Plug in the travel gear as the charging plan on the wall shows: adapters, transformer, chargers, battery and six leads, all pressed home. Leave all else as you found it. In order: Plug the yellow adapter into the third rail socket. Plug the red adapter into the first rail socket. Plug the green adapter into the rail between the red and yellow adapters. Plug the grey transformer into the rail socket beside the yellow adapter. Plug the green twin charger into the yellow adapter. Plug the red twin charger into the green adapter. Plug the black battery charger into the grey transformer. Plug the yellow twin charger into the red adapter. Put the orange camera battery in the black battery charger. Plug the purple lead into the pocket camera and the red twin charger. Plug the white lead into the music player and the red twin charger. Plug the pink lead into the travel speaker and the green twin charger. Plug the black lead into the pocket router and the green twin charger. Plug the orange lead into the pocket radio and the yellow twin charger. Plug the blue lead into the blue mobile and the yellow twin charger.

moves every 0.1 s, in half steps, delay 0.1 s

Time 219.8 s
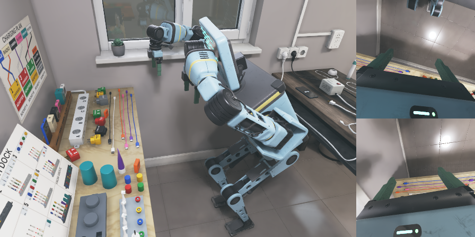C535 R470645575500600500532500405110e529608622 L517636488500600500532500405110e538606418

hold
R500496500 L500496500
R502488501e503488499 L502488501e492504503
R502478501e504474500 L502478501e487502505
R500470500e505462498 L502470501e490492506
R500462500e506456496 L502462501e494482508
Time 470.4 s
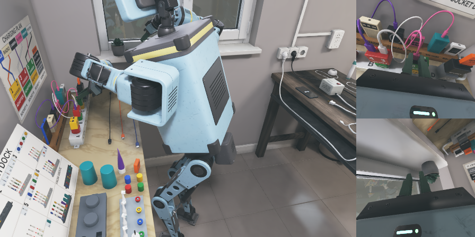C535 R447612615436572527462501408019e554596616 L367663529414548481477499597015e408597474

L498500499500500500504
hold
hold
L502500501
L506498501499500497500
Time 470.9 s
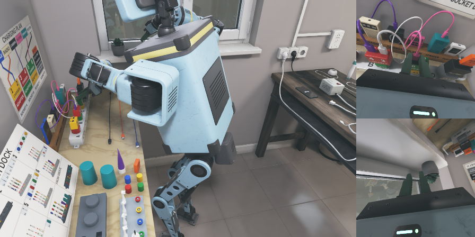C535 R447612615436572527462501408019e555595616 L367663529414548481477499597019e408597474

L513492500497500496500
L522482500497500496500
R499502497500504500500 L533478496493502492500
R498506490498514499500 L543482481482506482500
R494514480497526496500 L550492462467512471500
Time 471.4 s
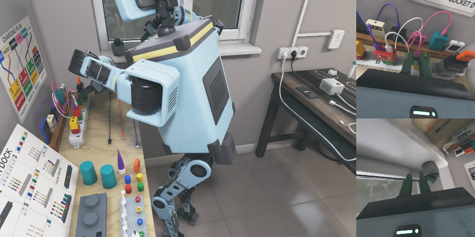C535 R447613613438572531455500410019e553595617 L376659526419555478481511598019e407592473

R490524466498546495500 L554508439455518456500
R489530455498562495500 L555518427446524445500
R487532449502570496500 L553524423448526442500
R486534447503572499500e331480514 L550526424453528442500
R479542443505568503500e325480495 L553528421455534436500
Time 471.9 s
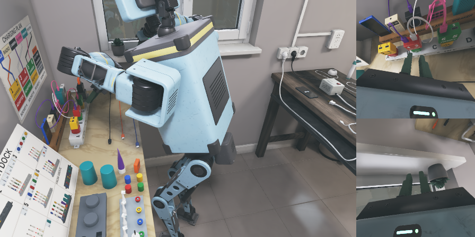C535 R444621602463574556417500444019e521590623 L389663509443575467516550585019e401588462

R469550440505558503500e332470475 L561530416458538431505
R456560443505542503500e355458461 L562530412462542426500
R445570449504526500500e374462453 L565532411467546422500
R435576455502512501500e392470448 L567530412474548421500
R430584462e402476441 L568532411481546420500
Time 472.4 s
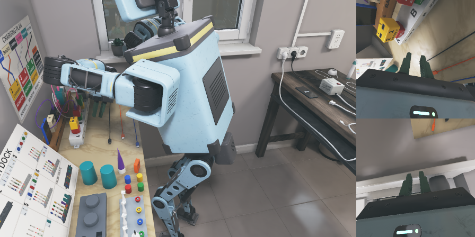C535 R431638587483571569403500476019e483582612 L406671486484588455578539548024e394592444

R424586472e418500449 L562530417488540428500
R420584481497500501500e429530454 L554524426495532442500
R420586495 L541520442497522461500
R421584508 L527514462499512479500
R421580526 L517508479500504491500
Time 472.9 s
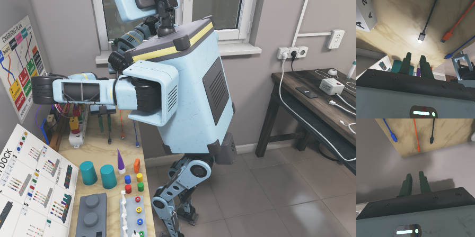C535 R407663585484571569403500477019e464589599 L419677469512586451597499522024e391600428

R423574540e476558480 L506504492
R429566550
R439556553
R454542544
R471528533
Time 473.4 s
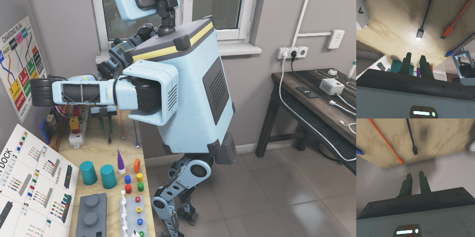C535 R392677596484571569403500477019e458601594 L420677468513586451597498523024e391600427

R483516516
hold
R499500502
hold
hold
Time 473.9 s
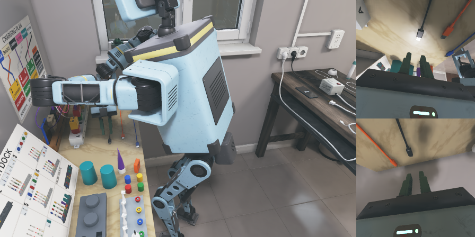C535 R390678598483571569403500476019e458602593 L420677468513586451597499523024e391600428

Le501516494
Le502540483
R500502500 Le504556478
Le508560479
L500500500e511560481
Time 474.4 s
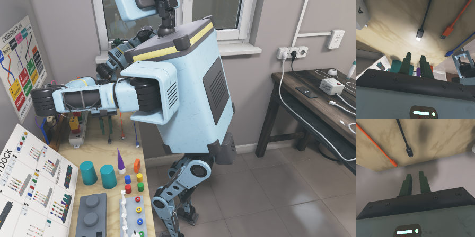C535 R390679598483571568403500476019e458602593 L420677468513586451597498523024e392610423

Le514560485
Le515562487
Le519560489
L502500501
hold
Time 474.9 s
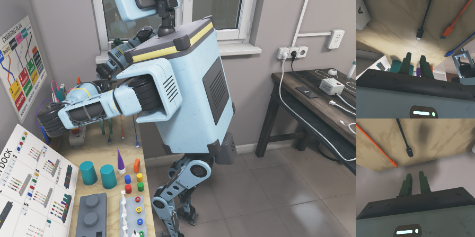C535 R389678598483571568403500476019e458602593 L420677468513586451597498523024e396624420

Le502506501
hold
hold
R503506495 L497508505
R503516488500502500500 L497520512e498494514
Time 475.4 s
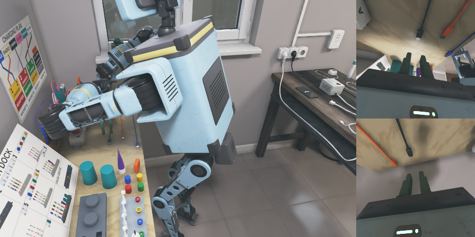C535 R390679597483571568403500476019e458603593 L419678468513586451597499523024e396625420

R508530479 L497534521e494484526
R510538476 L496544527501498503500e493478537
R508538479 L496544522e495482533
R503534488 L497540516e497488525
R502528496 L499534506e500498513
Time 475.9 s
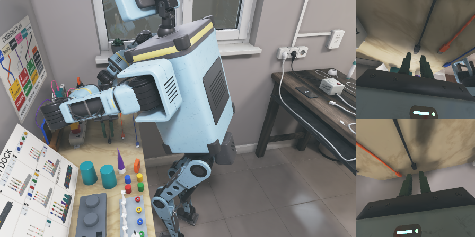C535 R391688593483571569403500477019e456608590 L419688474512586451597499524024e395621429

R500524500 L498526499
R499516502 L501518498
R499512502 L501512498
hold
hold
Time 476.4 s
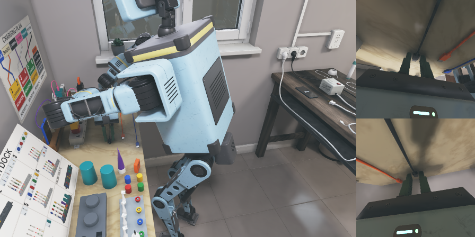C535 R391692593483571569403500477019e456611589 L418692474512586451597500524024e395622429

R500504500500500500481 L501504498500500500476
hold
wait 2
L501502498
R503494499 L500494500
R502482496 L500482500
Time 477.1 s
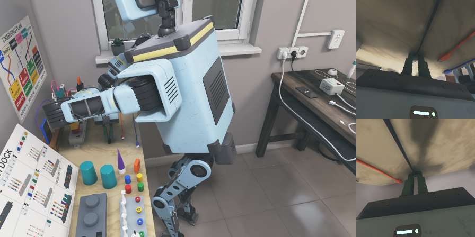C535 R391692593483570569403499476011e456611589 L419692474512586451597500524015e395622429

R502460492 L498460504e488460506
R502442487 L497442505e485440508
R503428484 L498428508e486428511
R504420482 L498420508e489430508
R501420480496502503500 L495420511500496504500e492432507
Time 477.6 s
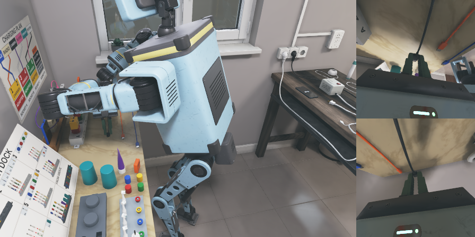C535 R392678590483571569403499476011e457601592 L418678475512587452597500524015e392607431

R493424479494506508500 L491428514499492511500e496428513
R480432481487512518500 L483442521500486522500e499434521
R465442481476518531500 L474456525502480537500e503446526
R450458480467524542500 L467472531505472549500
R434464479460530550500 L461480539510464558500
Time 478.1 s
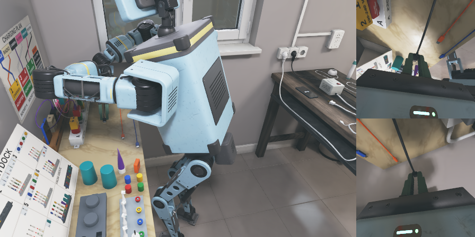C535 R387660584477576560403480488011e459593595 L414662480499588453591520536015e392592436

R430476479455534552500 L458488542512462562500
R425480477451534552500 L458488542516462563500e519450553
R423486476448534548500 L458488542522462564500e523444553
R423490476446536543500 L458488542527464564500
R421494475441536538500 L458488542532464562500
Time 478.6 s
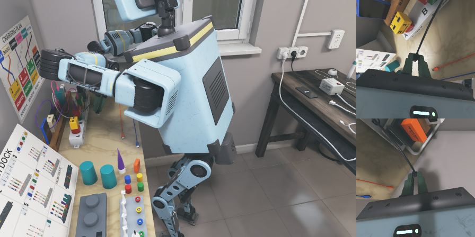C535 R368653578455583534425445535011e459599595 L402658491463584460548554569015e397581449

R422498473439536535500 L458490542536466559500
R424500474438536532500 L457488544539468557500
R422504473436534527500 L459486544545472555500
R424510474434532521500 L461488543547476554500
R424514474436530518500 L461488543549478550500
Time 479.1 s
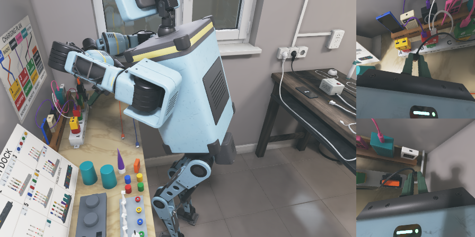C535 R347653571439579503459465584011e455609587 L391655503432567471497537593015e400581459

R431520478445526513500 L462490542543482541500e513510528
R441522480458520509500 L468492538535488533500e512508526
R456520485473512505500 L474496530524492523500
R469516490487506505500 L483498521514496511500
R485510495495502502500 L491498509
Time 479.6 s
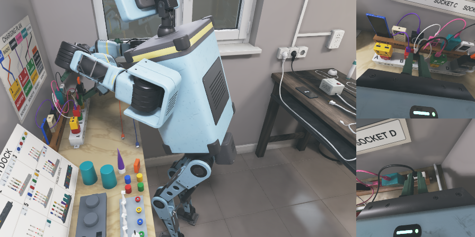C535 R332657566432571484477499597011e446613571 L382653512416551480478502597015e403584464

hold
L500500500
hold
hold
R500504500502500501500
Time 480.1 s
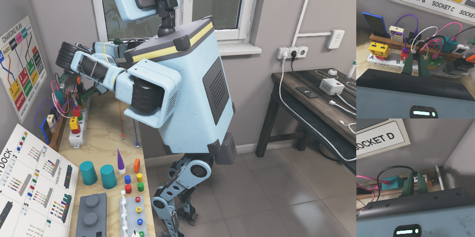C535 R331658566431571484477500597011e445613569 L382653513416551481478500597015e403584464

R502510501
R504512500502500501500
R504510500502500501500
R504510502502500501500
R502512501
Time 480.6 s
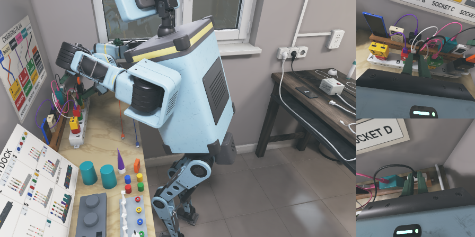C535 R331661566431571485477498597011e446615571 L382653513416551481478500597015e403584464

R500512500
R498512499
R501512498
R503516499
R503522499
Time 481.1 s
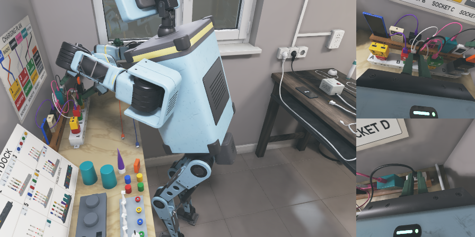C535 R331662566430569485478498597011e447616570 L382653513416551481478500597015e403584464

R501526498
R503532499
R497502501500500500500
R500504500500500496500
hold
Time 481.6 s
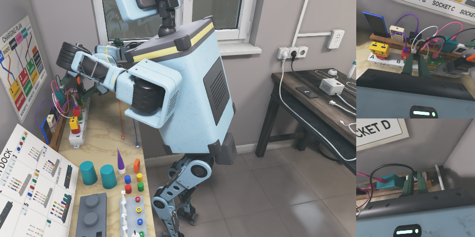C535 R331662566429569485477498597011e447616571 L382653513416551481478500597015e403584464

hold
hold
R500504500
R502504501
R503506499502500496500
R503508499
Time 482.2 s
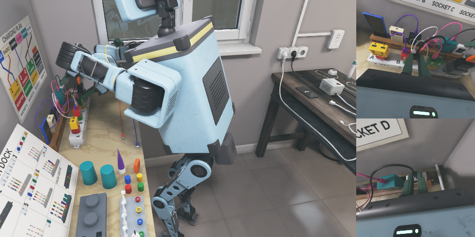C535 R331662566430570486478498597011e446616570 L382653513416551481478500597015e403584464

hold
hold
R503506499
R503502499499500497500
R503500499497500496500
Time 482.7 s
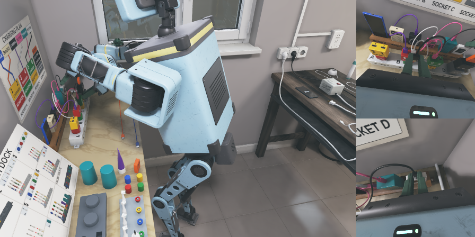C535 R331662566431571486478497597011e446616570 L382653513416551481478500597015e403584464

hold
R501502498
R500504500
R499506502
R498506499
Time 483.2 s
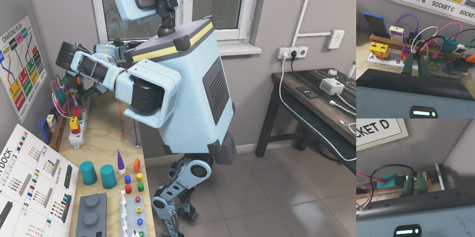C535 R331662566431571485478498597011e446615570 L382653513416551481478500597015e403584464

R499506497
R500506496
R502506496
R505508498
hold
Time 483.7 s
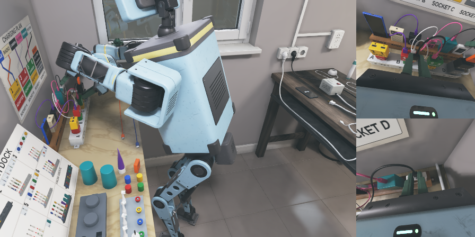C535 R331662566431571486478498598011e446616570 L382653513416551481478500597015e403584464

R504508500
R502508501
hold
R499510502
R500510500
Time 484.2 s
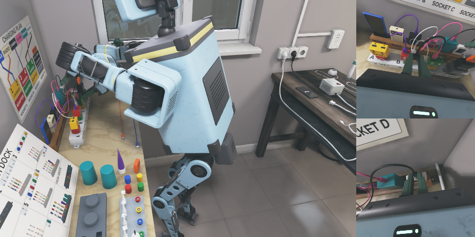C535 R331662566431570485477499597011e446616570 L382653513416551481478500597015e403584464

R501514498
R503518499
R502522501
R502526501
R502530501 L497502501
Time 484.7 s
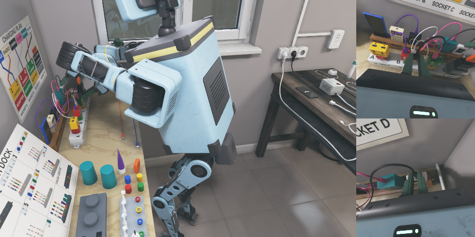C535 R331663565430570485478498597011e446616569 L382653513416551481478500597015e403584464

R504532502
R504530502
R505536503
R504540502
R496504503501500498500
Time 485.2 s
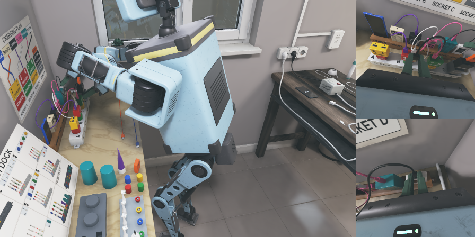C535 R331664565429568485477498597011e446617568 L382653513416550481478500597015e403584464

hold
hold
hold
hold
hold
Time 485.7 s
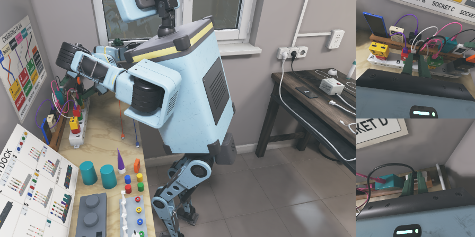C535 R331664565430569485477498597011e446617569 L382653513416551481478500597015e403584464

R499504502500500500510
R499504502500500500508
hold
L500502500
hold
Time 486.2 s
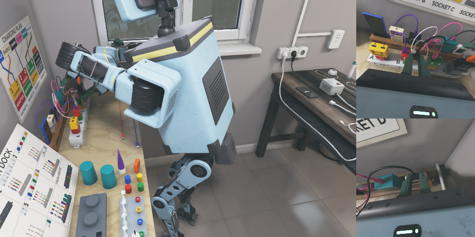C535 R331664566430569485477498597019e446617568 L382653513416551481478500597015e403584464

hold
R500498500
R504494500
R510486503
R520476505
R530462506504496500500 L503500504
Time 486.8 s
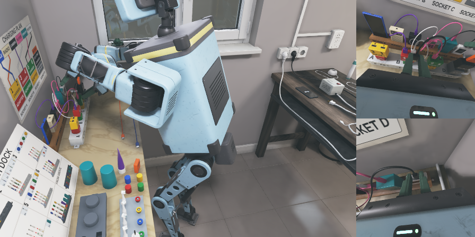C535 R332662566429569485477498597019e449616575 L382653513416551481478500597015e403584464

R544452506515490501500 L506498510
R557442505523482502500 L509496522
R572434503536472504500 L504494542
R584430505549462504500 L491496560
R593428505556456503500 L470504572
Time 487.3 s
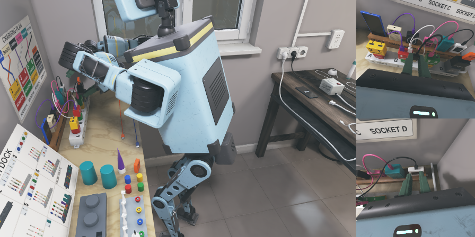C535 R349645567430570490459471587019e462609596 L382652522416551480477500597015e406586470

R596428509561454503500 L451514570
R599434515562454501500 L437518556
R601440520561452498500 L436520540501502503500
R604444528562452496500 L448516524e504540506
R608448534562452496500 L466512510e498530499
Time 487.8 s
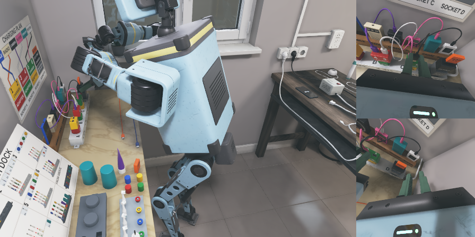C535 R373629571430571500435436541019e480596612 L368656534416550480477500597015e411595477

R606450538561452494500 L483506503e497512496
R607456541560452491500
R608456543560452491500
R606462547561452489500
R606466551560452487500
